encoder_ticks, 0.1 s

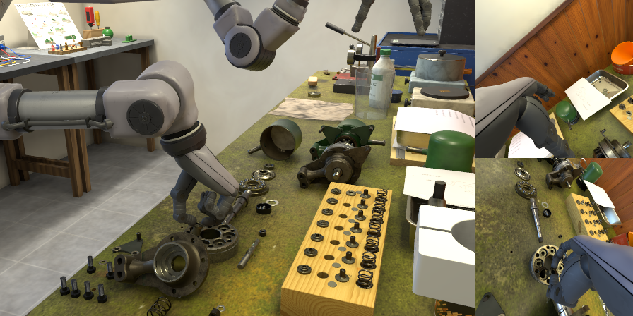R joints -13 44 112 -131 74 151, 327 -313 46, -18 -25 -95, 71 64 -31, 3, tips 15 36 108, 22 62 109, 5 45 63, -12 43 56, -28 40 51. L joints 36 -18 114 161 112 172, 549 72 321, 0 0 -100, -100 0 0, 96, tips 15 12 123, 26 -105 124, 5 -106 125, -16 -106 122, -40 -102 103. Torso joints 778. Base. Camera 620 -889 405, -34 87 -35, 93 37 0
1895,2553,3326,557,2893,3764,3,15,36,108,22,62,109,5,45,63,-12,43,56,-28,40,51,2455,1848,3350,3881,3324,4009,96,15,12,123,26,-105,124,5,-106,125,-16,-106,122,-40,-102,103,778,0,0,2048

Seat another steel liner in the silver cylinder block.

1875,2557,3335,548,2878,3772,0,18,49,101,21,51,103,5,45,64,-12,43,56,-28,40,51,2455,1848,3351,3880,3324,4008,96,15,12,123,26,-105,124,5,-106,125,-16,-106,122,-40,-102,103,778,0,0,2048
